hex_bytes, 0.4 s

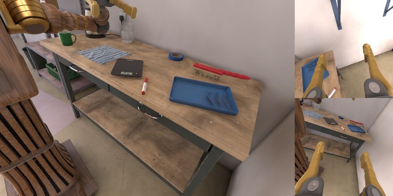R -364 183 83, 60 29 75, 79 -6 -61, 100. L -82 57 448, 61 24 -75, -76 -6 -64, 100. Camera 546, 5 61 79, 100 -8 0

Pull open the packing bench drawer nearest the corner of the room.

8037F980580080080000074C7988AB83372C8656BC
